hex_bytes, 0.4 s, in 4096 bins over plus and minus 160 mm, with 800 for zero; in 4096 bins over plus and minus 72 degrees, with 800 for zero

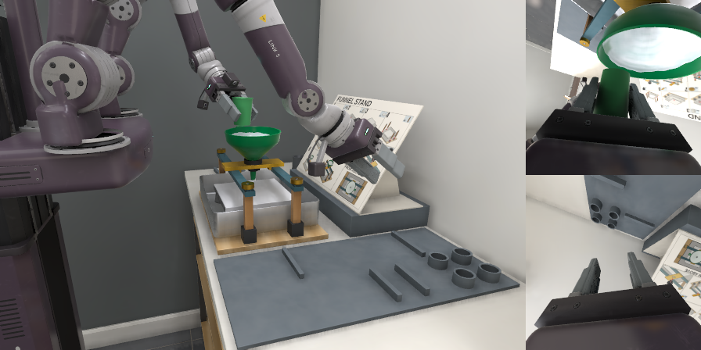R 239 193 635, 75 65 12, -49 43 76, 50. L -49 109 891, 55 62 -56, 68 6 73, 53. Base. Camera 406, 0 30 96, 100 1 0

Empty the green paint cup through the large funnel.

8008008008008008007697837928288167A95C17C9800800800
